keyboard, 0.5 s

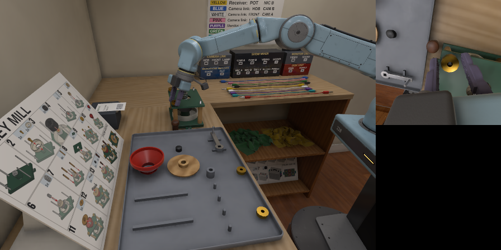R -39 332 738, -29 94 -19, -54 0 84, 36. Camera 451, 0 50 86, 100 0 0

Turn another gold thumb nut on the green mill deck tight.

> d2 w5 q12 x12
